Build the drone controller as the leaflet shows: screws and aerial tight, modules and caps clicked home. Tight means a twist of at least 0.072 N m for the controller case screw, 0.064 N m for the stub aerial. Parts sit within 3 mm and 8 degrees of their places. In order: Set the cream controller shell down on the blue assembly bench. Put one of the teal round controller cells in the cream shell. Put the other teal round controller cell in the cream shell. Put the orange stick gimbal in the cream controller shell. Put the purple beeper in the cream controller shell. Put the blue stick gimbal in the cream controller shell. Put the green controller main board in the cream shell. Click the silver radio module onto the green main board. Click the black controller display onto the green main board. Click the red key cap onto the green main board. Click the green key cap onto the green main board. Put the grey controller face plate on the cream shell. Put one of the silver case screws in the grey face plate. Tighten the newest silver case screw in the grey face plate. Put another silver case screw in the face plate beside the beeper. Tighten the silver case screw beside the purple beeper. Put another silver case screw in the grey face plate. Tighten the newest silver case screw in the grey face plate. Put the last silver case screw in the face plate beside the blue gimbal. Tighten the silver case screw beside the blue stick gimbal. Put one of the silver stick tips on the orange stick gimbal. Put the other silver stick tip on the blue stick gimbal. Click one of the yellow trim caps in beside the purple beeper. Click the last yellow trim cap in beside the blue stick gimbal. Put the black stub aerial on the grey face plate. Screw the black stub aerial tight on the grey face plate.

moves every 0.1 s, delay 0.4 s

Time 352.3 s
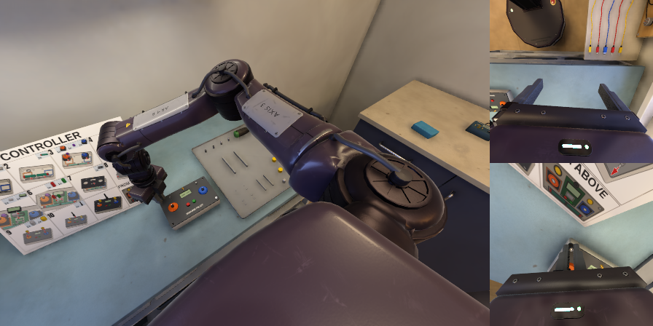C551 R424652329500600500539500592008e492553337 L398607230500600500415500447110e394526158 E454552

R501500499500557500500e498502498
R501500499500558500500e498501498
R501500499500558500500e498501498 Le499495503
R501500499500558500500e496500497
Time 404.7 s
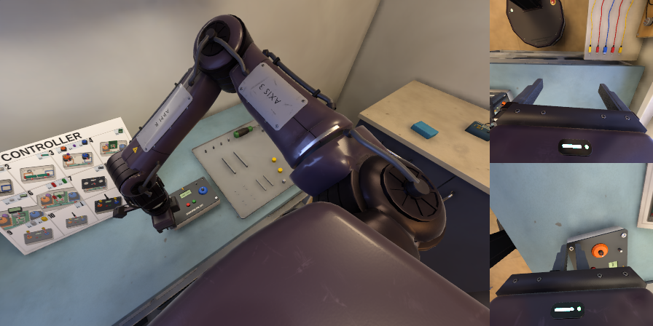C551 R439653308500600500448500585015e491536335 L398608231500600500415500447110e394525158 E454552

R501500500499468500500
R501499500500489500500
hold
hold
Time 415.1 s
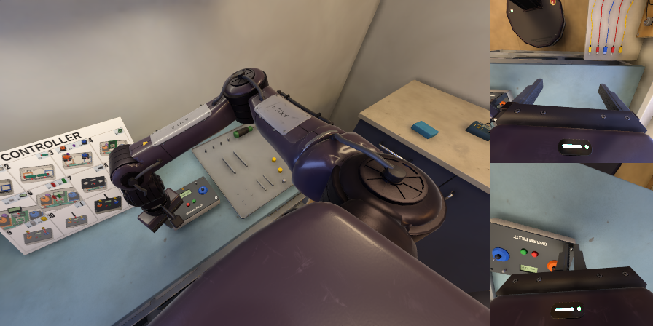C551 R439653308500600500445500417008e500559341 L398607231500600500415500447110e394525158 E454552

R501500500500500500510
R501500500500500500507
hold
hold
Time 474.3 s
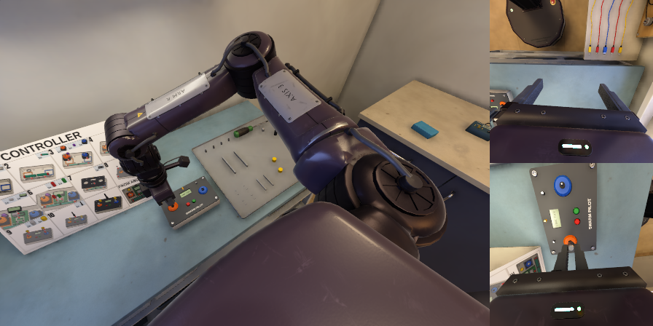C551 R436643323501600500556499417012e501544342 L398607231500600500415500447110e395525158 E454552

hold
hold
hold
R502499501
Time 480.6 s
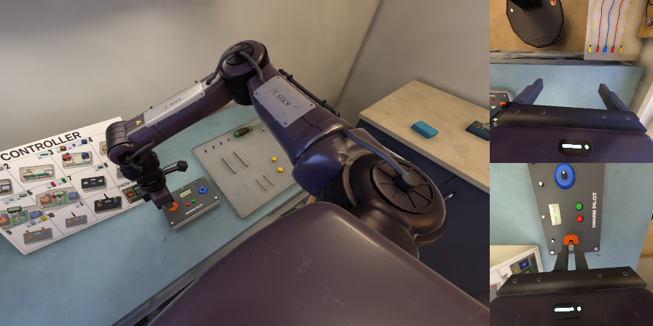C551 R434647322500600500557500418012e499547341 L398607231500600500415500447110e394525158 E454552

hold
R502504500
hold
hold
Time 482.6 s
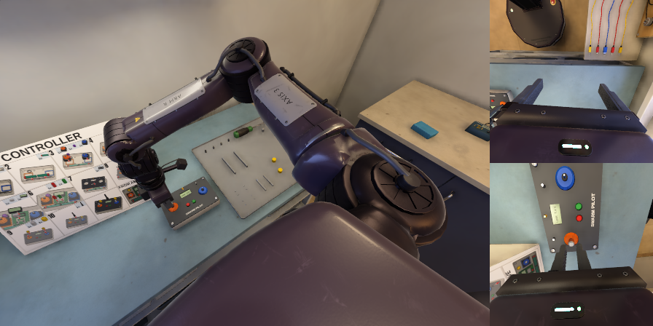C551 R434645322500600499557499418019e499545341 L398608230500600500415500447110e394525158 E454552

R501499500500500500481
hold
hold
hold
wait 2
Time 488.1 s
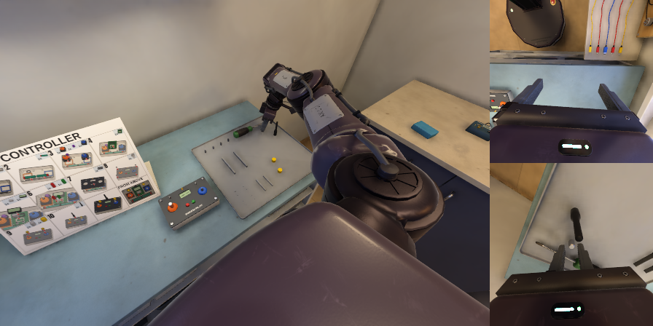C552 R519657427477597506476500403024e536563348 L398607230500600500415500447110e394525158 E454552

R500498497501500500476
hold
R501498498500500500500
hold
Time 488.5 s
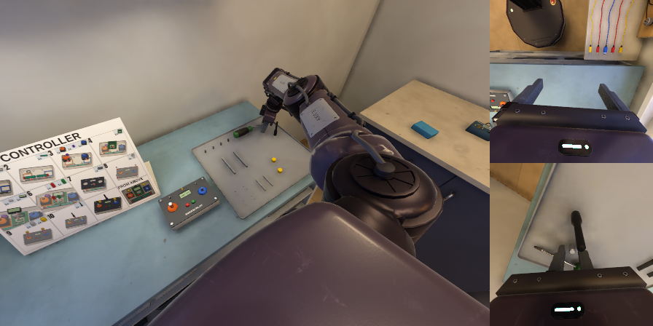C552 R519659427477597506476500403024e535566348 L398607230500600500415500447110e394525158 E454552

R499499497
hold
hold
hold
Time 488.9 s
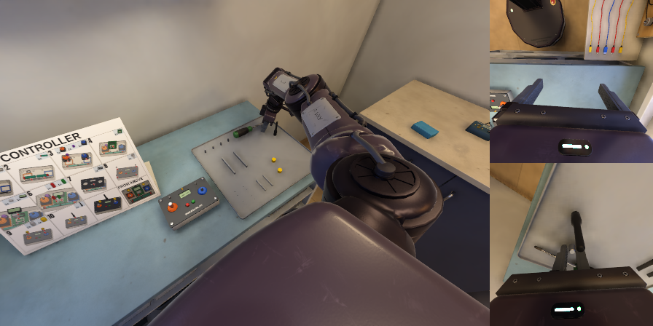C552 R519659427477597506476500403013e535566348 L398607230500600500415500447110e393525158 E454552

hold
R500488497
R499477496501497500500
R494469489502490498500
R488466479504481496500
R481471468506469494500
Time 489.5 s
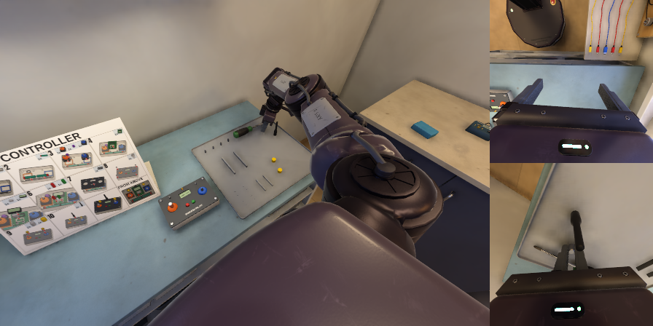C552 R519659427477597506476500403012e535566348 L398607230500600500415500447110e393525158 E454552

R476480460507459492500
R472489457507454491500
R470495456506453491500
R470498456504453491500e496497501
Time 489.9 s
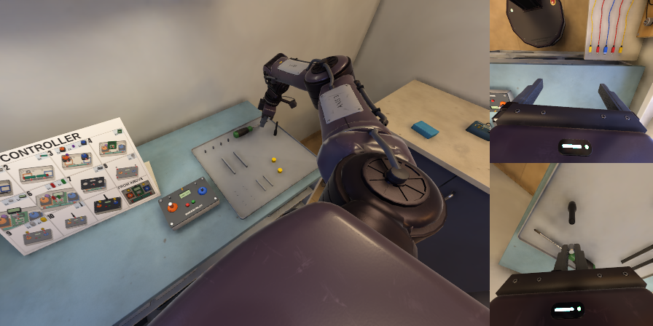C552 R516647423479597506491505400012e546554348 L398607230500600500415500447110e394525158 E454552

R471499456503452491500
R472500455502451491500
R472499456501452491500
R471499456500452492500
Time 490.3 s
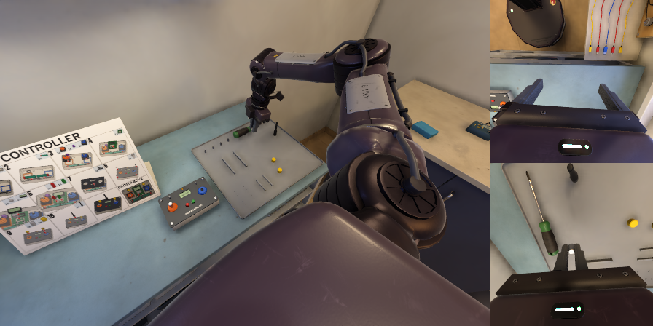C552 R504642406488599506557512418012e555546346 L397607230500600500415500447110e393525158 E454552

R471499457499452492500e471489504
R472499457497452492500e463489504
R472499456496453492500e460489502
R471500456495453492500e456490500
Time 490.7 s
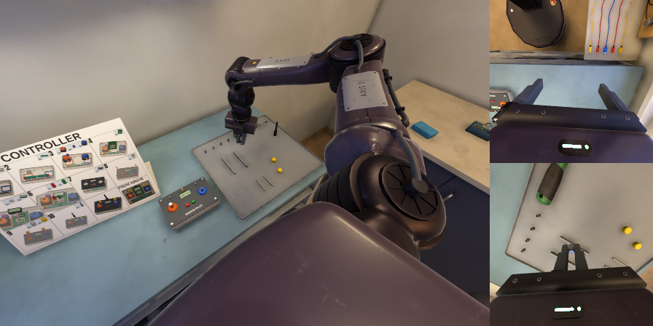C552 R491642386499600504598502480012e551545347 L398608230500600500415500447110e393525158 E454552

R472499457494452492500
R472498457492452492500
R473499457492454492500
R475501461492458493500
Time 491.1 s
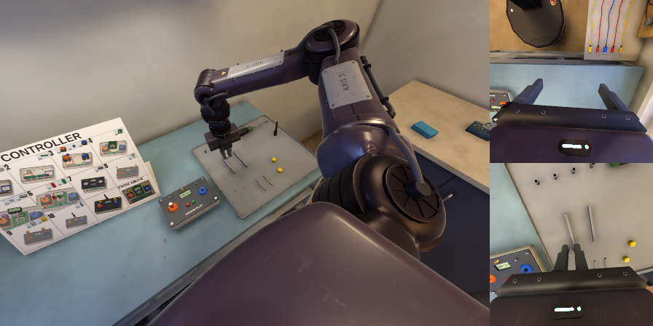C551 R478641367508600504585491551012e537540348 L398607230500600500415500447110e394525158 E454552

R479502468492465494500
R487506480494478497500
R495510491497490499500
R500507498499497500500
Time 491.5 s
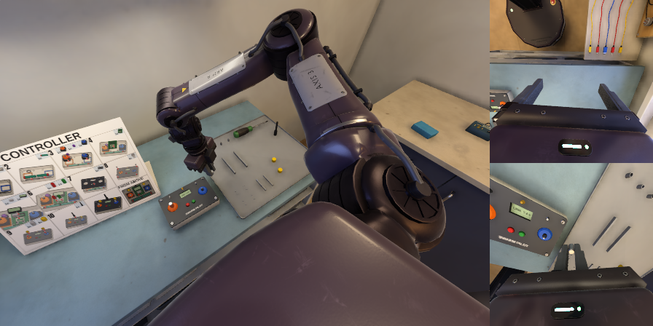C551 R466641348519598503527492596012e517536346 L398607230500600500415500447110e394525158 E454552

R502502500
hold
R501499499500500500500
hold
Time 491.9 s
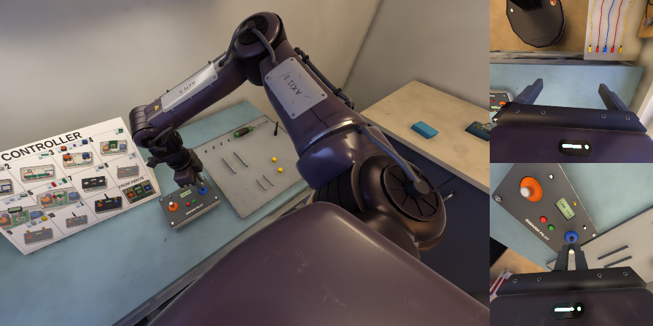C551 R459644339524597503490499600012e505537343 L398608231500600500415500447110e394525158 E454552

hold
hold
hold
R502504502
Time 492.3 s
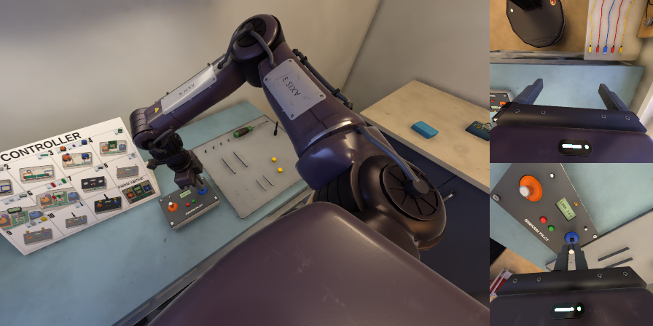C551 R459645339524597503490500599012e505538342 L398607230500600500415500447110e394525158 E454552

R501509503
R501507502
R501503501500500501500
hold
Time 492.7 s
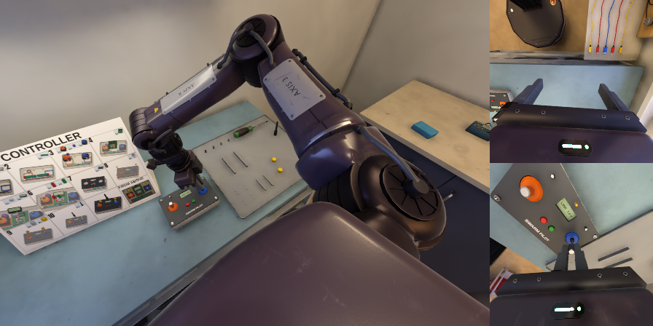C551 R459645339524597503490500599012e505538342 L398607230500600500415500447110e394525158 E454552

hold
R501501501
R501499500
R501498500
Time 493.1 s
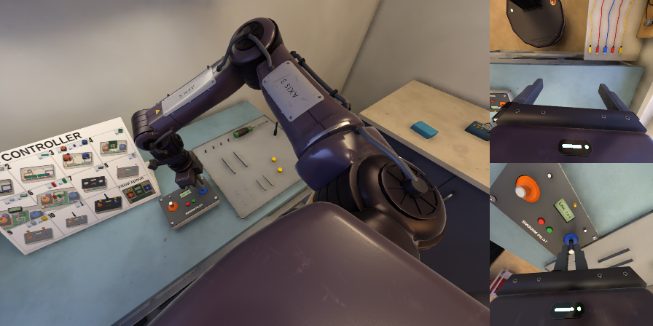C551 R459646340524597503490500599012e504539343 L398608231500600500415500447110e394525159 E454552

hold
hold
R501499500
hold
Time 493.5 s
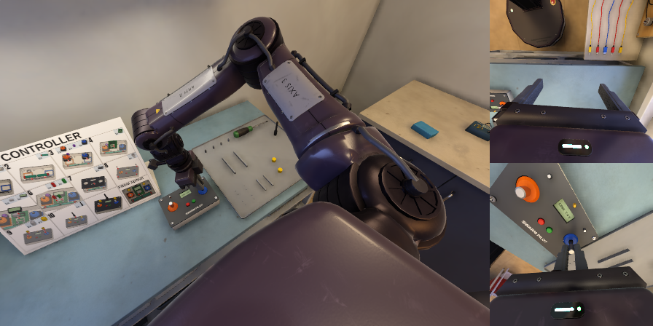C551 R459646339524597503490500599012e505539343 L398607231500600500415500447110e394525158 E454552

R501500500
R501502499
R501504499
R501503500
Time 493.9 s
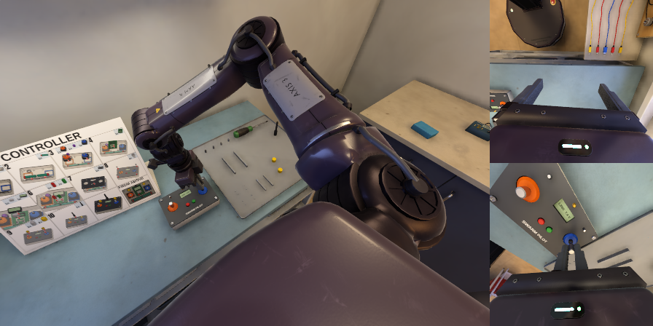C551 R459646340524597503490500599012e505538343 L398607230500600500415500447110e394525158 E454552

hold
hold
hold
R502504500
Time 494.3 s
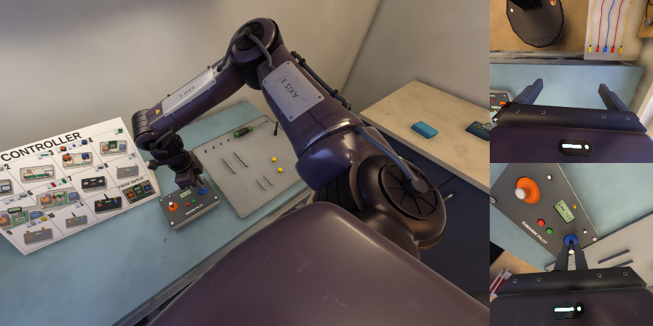C551 R459647340524597503490500599012e505539343 L398607230500600500415500447110e394525158 E454552

R502506500
R502508500
R502510500e494504498
hold
hold
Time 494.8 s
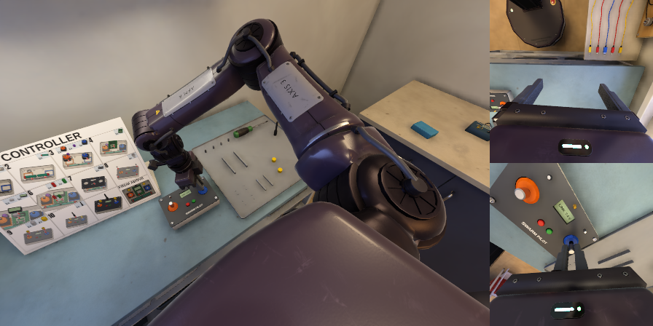C551 R459647340524597503490500599012e504539343 L398607231500600500415500447110e394525159 E454552

hold
hold
R502504500
R502500500
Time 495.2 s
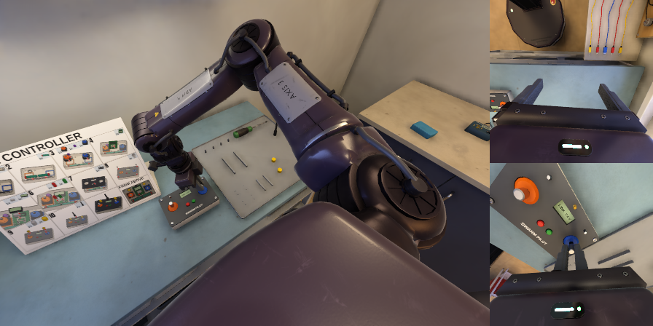C551 R458648340524597503490499599012e503539343 L397608231500600500415500447110e393525159 E454552

R502499500
R502499500500500500510
R502499500500500500507
hold
hold
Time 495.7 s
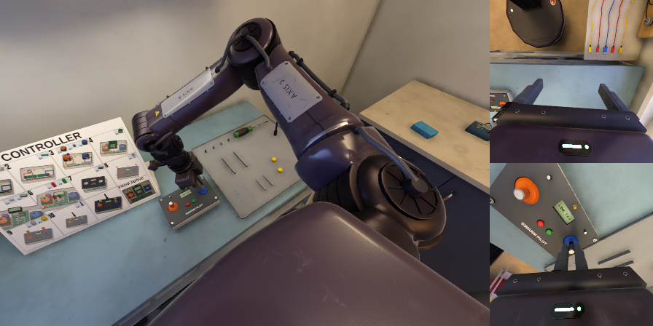C551 R459648340524597502490500599012e504539342 L398608231500600500415500447110e394525159 E454552

hold
R501500500
R501499500
R501495499
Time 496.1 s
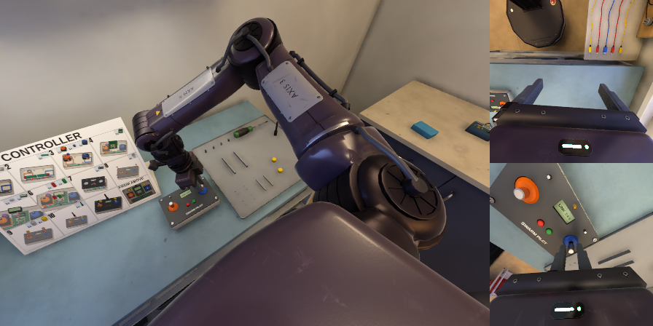C551 R459648340524597502490500599022e504539342 L398608230500600500415500447110e394525158 E454552

R501491499
R501490500
R501492500
R501495500
hold
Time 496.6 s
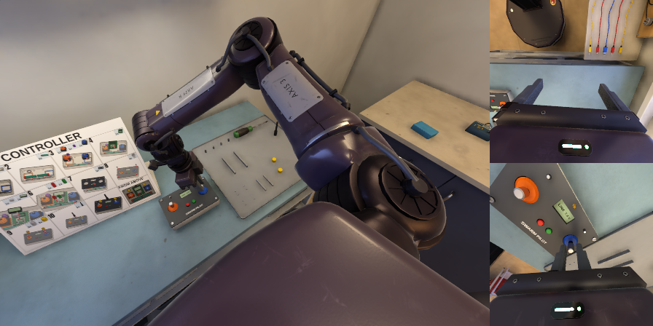C551 R459647339524597502490500599019e504538342 L398608230500600500415500447110e394525158 E454552

hold
hold
R502500500500500500481
hold
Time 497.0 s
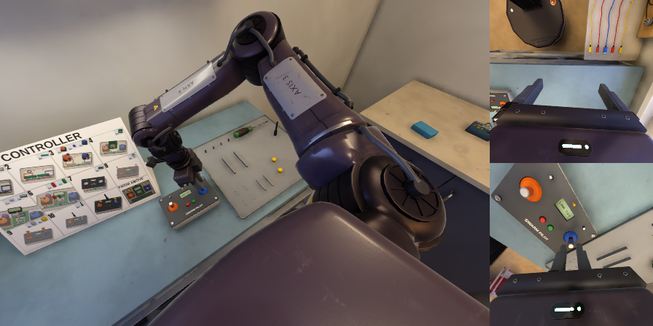C551 R459644340524597502490500599019e505536342 L398608230500600500415500447110e394525158 E454552

hold
hold
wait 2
R501500499500500503500
R501501499499500508500
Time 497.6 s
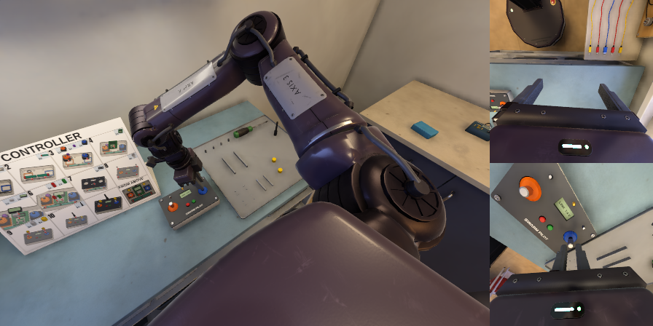C551 R459644340524597502490500599009e505537342 L398608230500600500415500447110e394525158 E454552

R502501500499500511500
R503500500499500513500
R502501500499500513500
R501504500499500509500
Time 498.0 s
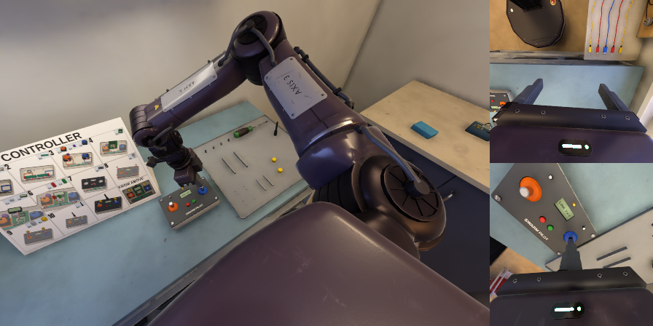C551 R459644340523597502490500599000e506536343 L398608230500600500415500447110e394525158 E454552

R500507500499500505500
R500510499
R501512499
R501516499
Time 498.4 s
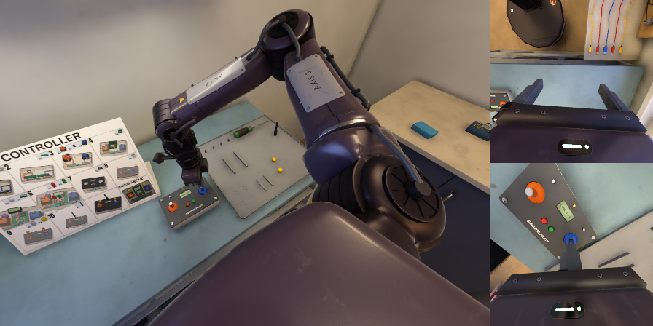C551 R459644339504600501490500599000e520537347 L398608230500600500415500447110e394526158 E454552

R501517500
R501514499
hold
hold
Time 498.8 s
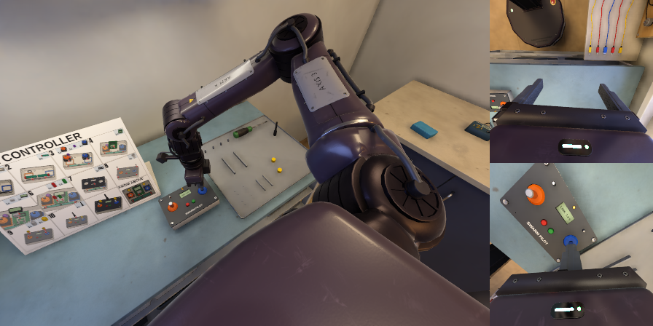C551 R458646340500600500490500599000e522539348 L397608231500600500415500447110e393525159 E454552

R502505499
R504496500499503500500
R516487505500516500500
R529480509500531501529e535495502
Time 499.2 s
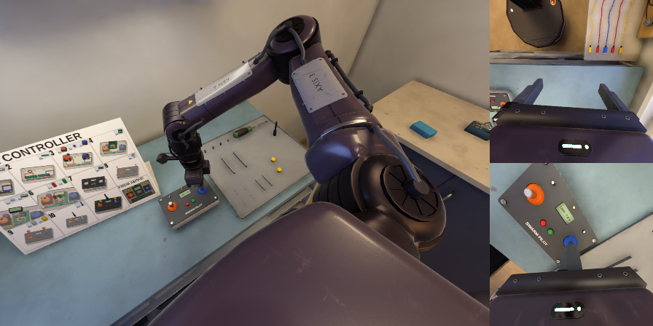C551 R458647341500600500490499599000e521539349 L397608231500600500415500447110e393525160 E454552

R538486511500541501500e540499501
R542495512500544500500e540504499
R541500514500545499500
R539500515500546499500
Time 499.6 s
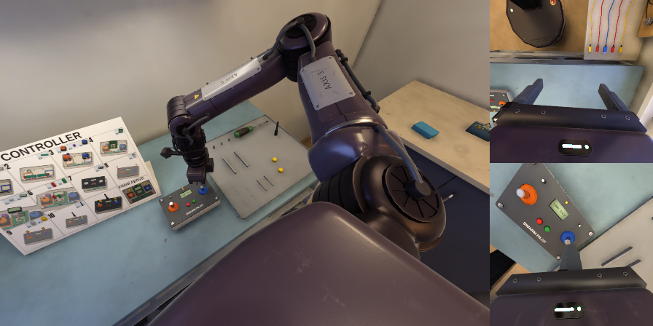C552 R464643341500600500507500600000e527538347 L398608230501600500415500447110e395525158 E454552

R539500515500546500500
R540500514500545500500
R541500513500546500500
R540500513500546500500
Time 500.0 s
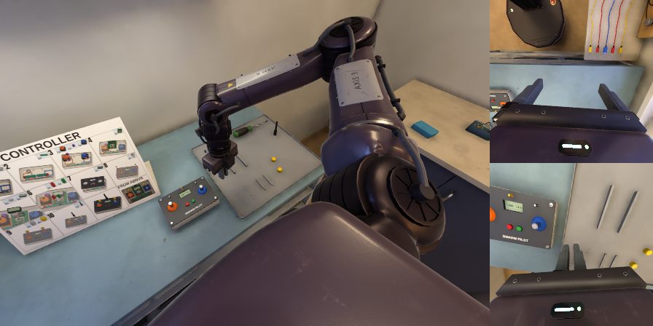C551 R480640348500600500569500573015e545539348 L397607231500600500415500447110e393525158 E454552

R540500514500545499500
R540500514500545499500
R539501513500546500500
R539501514500546500500
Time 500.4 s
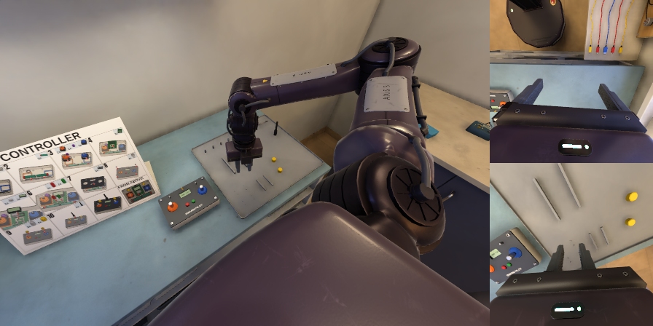C551 R498641354499600500599501510029e564545342 L398607230500600500415500447110e394525158 E454552

R540505514500545499500
R538512513500543499500
R531521510500536500500
R522526507500526500500
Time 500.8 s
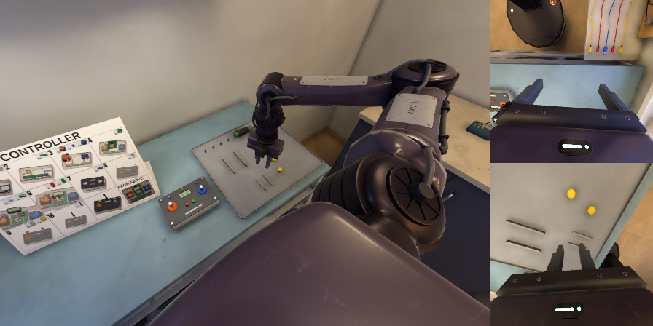C551 R516641360499600500582500443029e579551333 L397607231500600500415500447110e393525158 E454552

R512523503500514500500
R504515501
R500507499
R500501498501500500500
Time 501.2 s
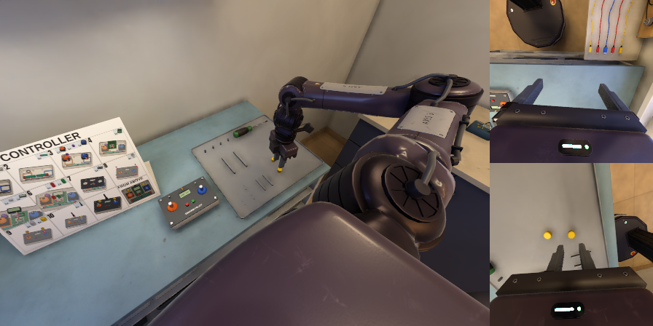C551 R530648366499600499535500406029e587554326 L397607231500600500415500447110e393525158 E454552

hold
hold
hold
hold
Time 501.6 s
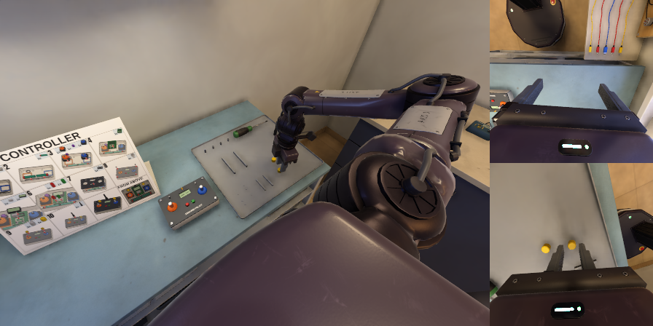C552 R533655367500600499527500404029e587554327 L397607231500600500415500447110e393525158 E454552

R498499499
R498499499
hold
R500499499
hold
